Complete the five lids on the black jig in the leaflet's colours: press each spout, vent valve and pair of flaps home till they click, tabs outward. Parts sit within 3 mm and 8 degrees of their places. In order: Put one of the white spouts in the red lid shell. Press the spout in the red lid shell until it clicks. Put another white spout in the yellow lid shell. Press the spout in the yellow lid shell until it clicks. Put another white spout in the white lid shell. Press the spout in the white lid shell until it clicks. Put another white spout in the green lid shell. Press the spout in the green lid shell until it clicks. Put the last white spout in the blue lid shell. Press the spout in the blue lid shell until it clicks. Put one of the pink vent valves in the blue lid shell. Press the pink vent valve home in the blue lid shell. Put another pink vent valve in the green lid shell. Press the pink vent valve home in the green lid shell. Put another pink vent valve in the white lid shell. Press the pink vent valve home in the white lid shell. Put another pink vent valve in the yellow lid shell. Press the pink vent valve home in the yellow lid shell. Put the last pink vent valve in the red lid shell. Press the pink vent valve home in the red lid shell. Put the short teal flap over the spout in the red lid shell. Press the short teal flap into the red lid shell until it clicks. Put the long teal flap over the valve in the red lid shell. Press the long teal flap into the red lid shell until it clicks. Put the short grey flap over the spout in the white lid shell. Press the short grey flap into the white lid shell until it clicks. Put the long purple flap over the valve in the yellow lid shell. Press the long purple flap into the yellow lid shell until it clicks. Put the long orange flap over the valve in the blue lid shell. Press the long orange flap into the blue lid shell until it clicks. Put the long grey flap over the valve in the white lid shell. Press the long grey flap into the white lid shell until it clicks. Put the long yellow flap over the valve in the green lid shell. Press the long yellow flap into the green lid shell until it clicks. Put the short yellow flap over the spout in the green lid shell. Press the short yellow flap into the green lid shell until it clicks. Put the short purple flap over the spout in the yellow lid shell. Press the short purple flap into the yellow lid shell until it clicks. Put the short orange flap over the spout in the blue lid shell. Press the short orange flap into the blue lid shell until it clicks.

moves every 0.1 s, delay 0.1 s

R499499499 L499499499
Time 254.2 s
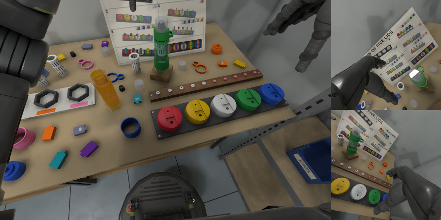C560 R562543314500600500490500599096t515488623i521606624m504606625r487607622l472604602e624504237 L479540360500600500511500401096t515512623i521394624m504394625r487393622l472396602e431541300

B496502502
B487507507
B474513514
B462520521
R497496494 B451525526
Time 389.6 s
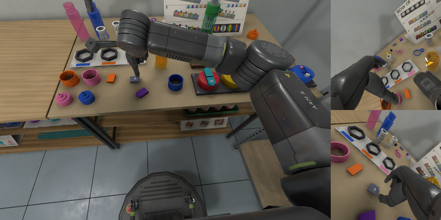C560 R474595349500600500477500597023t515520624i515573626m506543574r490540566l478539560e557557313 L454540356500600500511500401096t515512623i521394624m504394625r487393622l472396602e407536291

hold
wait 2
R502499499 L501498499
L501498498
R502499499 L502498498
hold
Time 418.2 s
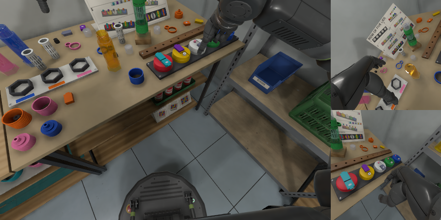C560 R534566346481598508537500593024t515520624i515574626m506543574r490540566l479539559e607545295 L429539354500600500511500401096t515512623i521394624m504394625r487393622l472396602e393540282

R526471456497480492500
R526471456498480492500
R525471457498480492500
R522475461499482492500
R519478466499485493500
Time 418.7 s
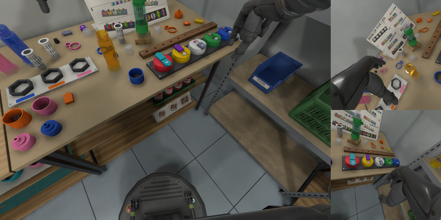C560 R547552325493600501504499600024t515520624i515574626m506543574r490540566l479539559e619540283 L429539354500600500511500401096t515512623i521394624m504394625r487393622l472396602e393540282

R514484475499489495500e512493483
R509488484499493497500
R504493491500496498500
R501497496
hold
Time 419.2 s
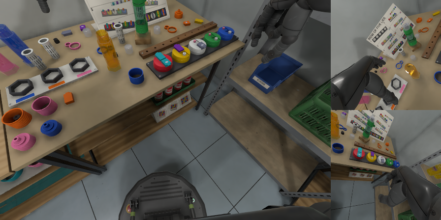C560 R553547316500600500489500599024t515520624i515574626m506543574r490540566l479539559e623538277 L429539354500600500511500401096t515512623i521394624m504394625r487393622l472396602e393540282

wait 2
Lm500501500
Li498500500m500515500r500508501l500502501
Li496500500m500547485r500538496l502520507
Li495500500m501554465r502563470l505551498
Lm502540454r502552450l507561471
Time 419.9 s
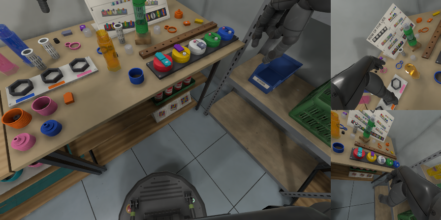C560 R553547316500600500489500599024t515520624i515574626m506543574r490540566l479539559e623538277 L429539354500600500511500401085t515512623i518395624m504429618r487421621l473410608e393540282

Li498500500m502516465r502524453l505540452
Lr501504475l502513464
Ll500500483
Lm500501499l500499496
L498502498500502499500t500495501i500505501r500500498l500499497
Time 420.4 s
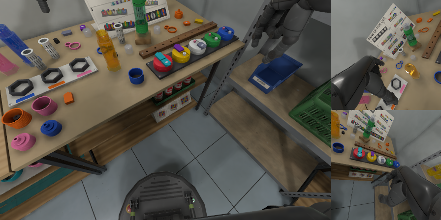C560 R553547316500600500489500599024t515520624i515574626m506543574r490540566l479539559e623538277 L429539354500600500511500401072t515512623i515394624m506456574r490460567l478462561e393540282

L496507496500505498500t500489502i500511502
L491515493500511496500t500488501i500512501
L486523489500517494500t500488500i500513500
L482530487500522492500t500490500i500511500
L481533486499524491500t500489500i500512500
